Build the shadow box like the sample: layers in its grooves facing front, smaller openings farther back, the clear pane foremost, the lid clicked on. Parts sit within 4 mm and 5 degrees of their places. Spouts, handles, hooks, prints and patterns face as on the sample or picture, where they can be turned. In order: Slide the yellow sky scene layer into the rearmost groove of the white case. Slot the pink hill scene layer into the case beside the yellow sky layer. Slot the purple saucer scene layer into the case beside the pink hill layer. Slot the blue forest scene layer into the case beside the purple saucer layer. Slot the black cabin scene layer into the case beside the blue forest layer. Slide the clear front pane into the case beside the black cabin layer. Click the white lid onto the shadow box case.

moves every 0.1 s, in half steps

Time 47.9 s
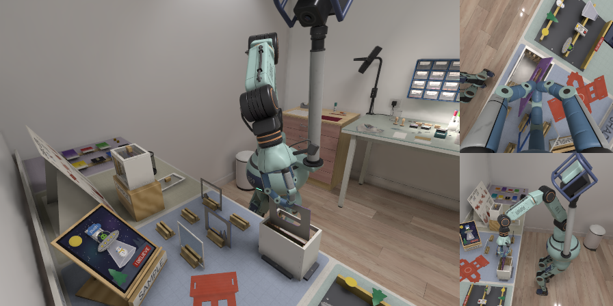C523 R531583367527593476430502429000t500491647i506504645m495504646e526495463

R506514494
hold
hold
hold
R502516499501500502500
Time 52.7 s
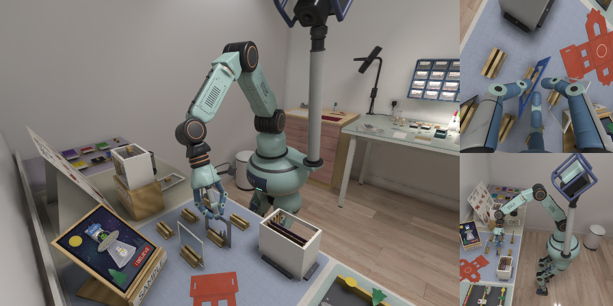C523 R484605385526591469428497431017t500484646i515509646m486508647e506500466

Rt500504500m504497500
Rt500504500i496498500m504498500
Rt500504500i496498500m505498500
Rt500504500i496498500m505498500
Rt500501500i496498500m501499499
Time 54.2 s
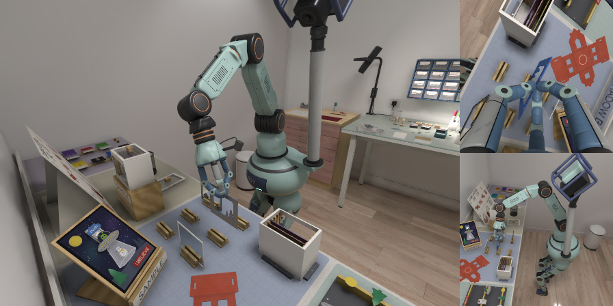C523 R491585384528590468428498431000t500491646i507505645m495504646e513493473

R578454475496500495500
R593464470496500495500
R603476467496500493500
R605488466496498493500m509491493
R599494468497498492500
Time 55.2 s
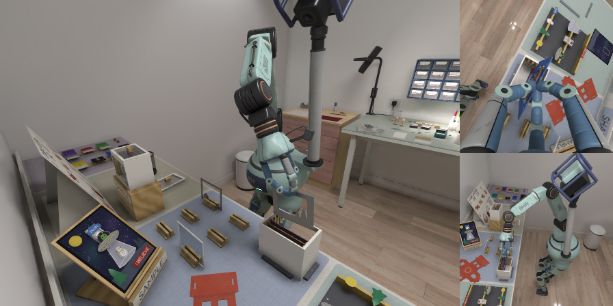C523 R533576370535586463428500431000t500491646i507505645m495504646e526489472

R504504499
hold
Rm508491494
hold
hold
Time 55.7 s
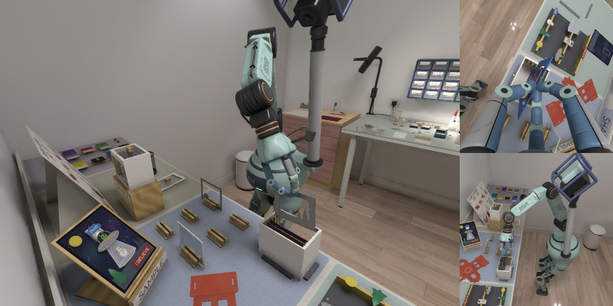C523 R534577370535586463428500431000t500491646i506504645m495504646e526490472

hold
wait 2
R502506499503496501500
R502514499504494501500
R502516499504496501500
R498514501
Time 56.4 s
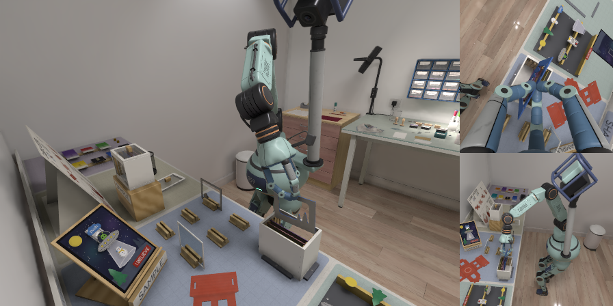C523 R534579370535587467430501429000t500491646i506504645m495504646e526491470

R498510505
R494508506
R494506506
R495506504t501511494m507490495
R500508500503500503500
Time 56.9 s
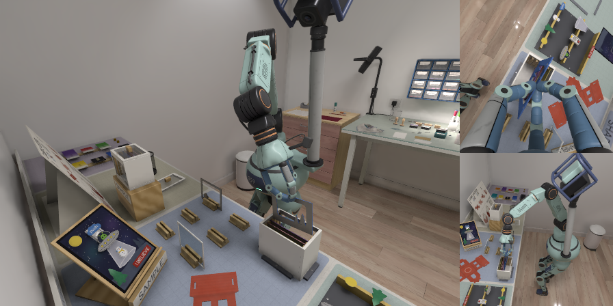C523 R533582371535587467430501429000t500491646i506504645m494504646e525491470

R506512494507500508500
R509520490510500509500
R509524490509500508500
R508530493506500506500
R505536496504500505500
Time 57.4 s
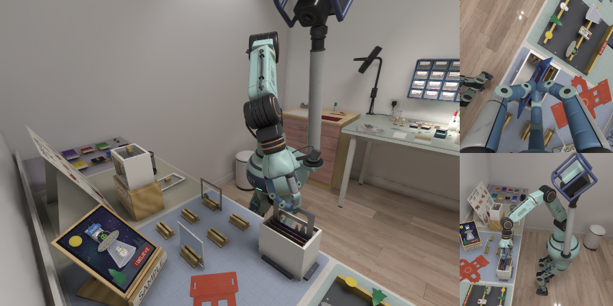C523 R535588369529592473430501429000t500491646i506504645m494504646e527494465

R501544497
R499550498
R500542500
R501530502
R500520500
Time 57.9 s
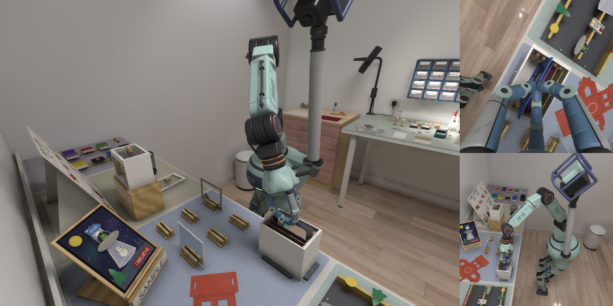C523 R535599369528592474430501429000t500491646i506504645m494504646e526497460

R500514500
hold
R500502500
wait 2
R500502500t500506497i495497497m504495497
R500504500t500499500i499500500m501500500
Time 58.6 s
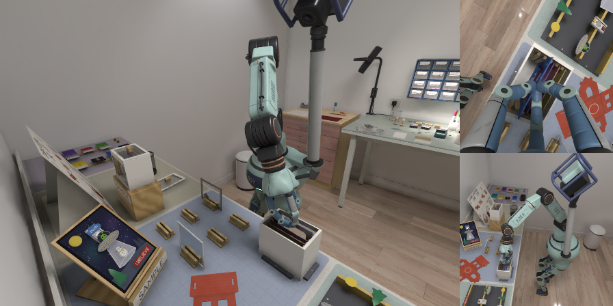C523 R535600369528592474430501429000t500491646i506505645m494504646e526497459

Rt500498500i502501500m498501500
Rt500496500i504502500m496502500
Ri502501499
hold
Ri501500501m496502500
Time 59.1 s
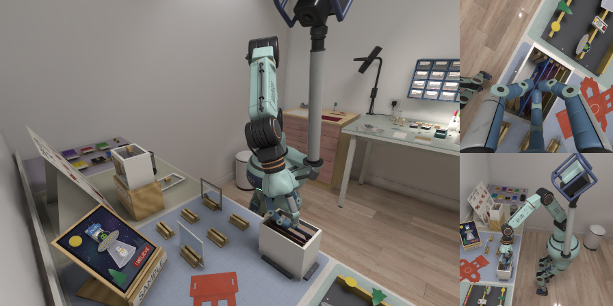C523 R535601369528592474430501429008t500486647i509506645m491506646e526497459

Ri502501501
R498494501i503501501
R495480504i502501501
R484468516503500501500t500494500i507503501m494503500
R463468540504500505500
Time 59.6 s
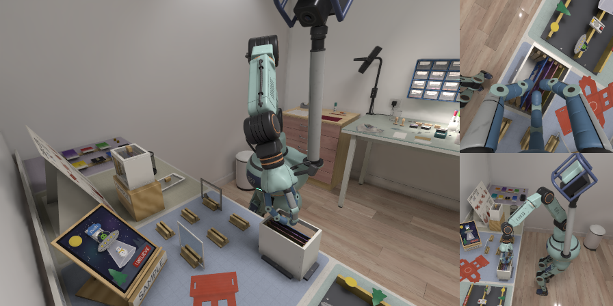C523 R533597370528592474430501429015t500484647i513508646m486508646e526496462

R440476560504500507500t500495500
R426488574507502508500
R420500580510502509500
R418504583510502511500
R420504582508500512500
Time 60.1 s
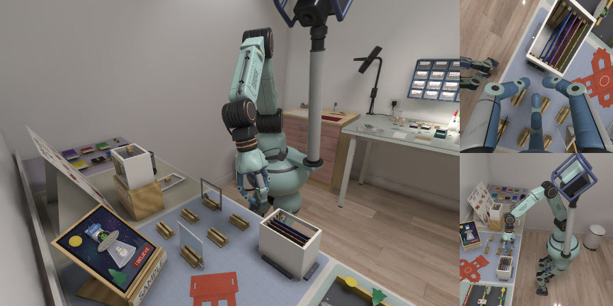C523 R514594390521596479429500430025t500480647i518510647m482510646e522489474

R420504582508500512500
R418504583511502513500
R420504580511502513500
R420504580510502511500
R421506580510502511500
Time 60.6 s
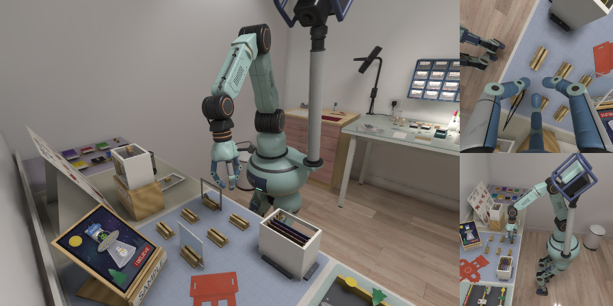C523 R492595412510599487428498430025t500480647i518510647m482510646e520485485

R426508574508500510500
R438510561505500509500
R453512548506500506500
R469514532
R481514519
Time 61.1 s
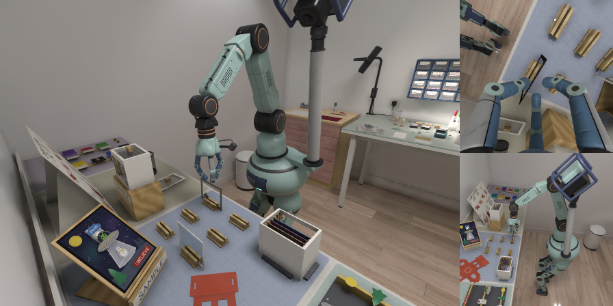C523 R477598428505600491428497430025t500480647i518510647m482510646e518485489

R492508507501500502500
hold
R500502500
hold
R500500500
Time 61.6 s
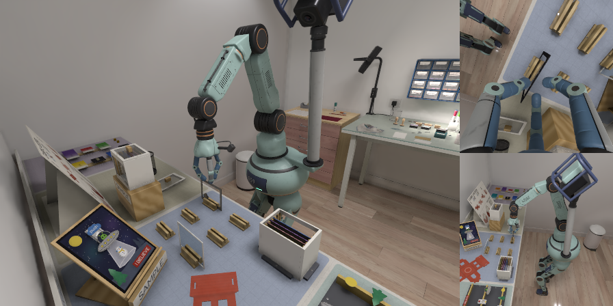C523 R476599429504600492428497430025t500480647i518510647m482510646e517485488

hold
R500504500
R500514500
R500524500t500505500i495498500m504498500
R499524498501502502500
R499520498t500505500i495497500m504498500
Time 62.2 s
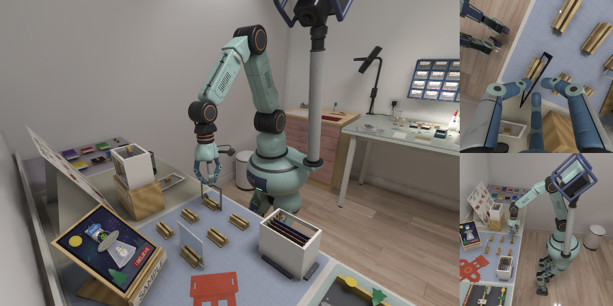C523 R476603429503600492428497431019t500483647i515509647m484509646e516486487

R500510500500500500500t500505500i495497500m504498500
R500502500t500505500i495497500m504498500
Rt500505500i495497500m504497500
Rt500505500i495497500m504497500
Rt500503500i497498500m504497500
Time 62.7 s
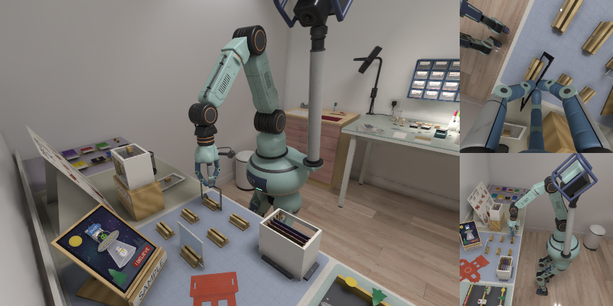C523 R476605429503600492428497431005t500490647i508505647m490506647e516486486

Rt500500499i500499499m505497500
Rt500499499m505497499
Rt500503499i497497499m502498499
R500496500t500508497i491495496m505497496
R500482500t500512494i486492492m509494493
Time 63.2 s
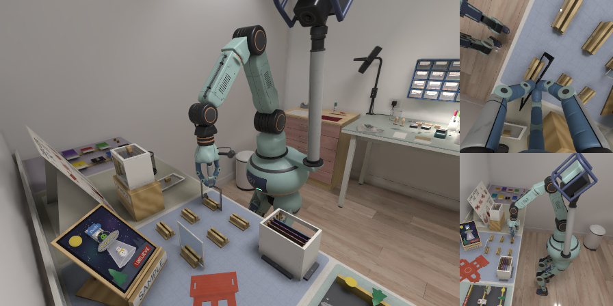C523 R476604429503600492428497431002t500490647i507504647m493505647e516486486

R502462499t500513493i486491490m512492491
R506438498t500512494i487491491m513492491
R512424492499500498500i488491492
R526420478i487491491
R542424462499500496500
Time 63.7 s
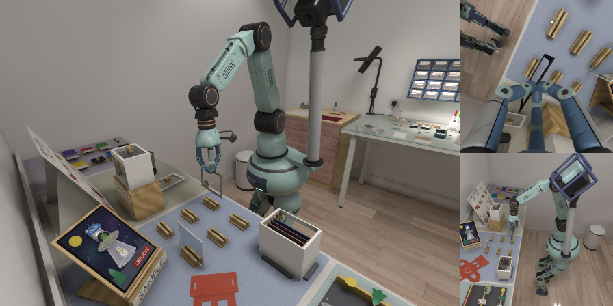C523 R479588426504600491428497431000t500491647i505504646m494504646e522483492

R558434446
R571450436499500496500
R580464424496500495500
R581480422496500495500
R583490421498500494500
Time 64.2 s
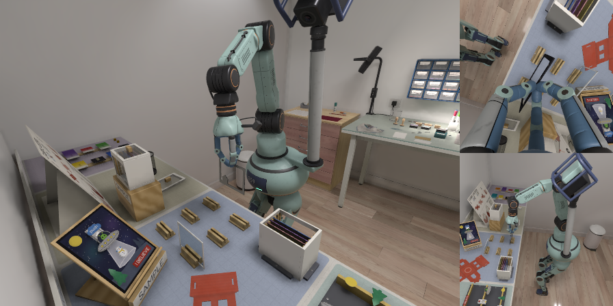C523 R498575408507599490428498431000t500491647i505504646m494504646e526483490

R583496421496500495500
R584500418496500493500
R583502421
R582502419496500495500
R581502422496500495500
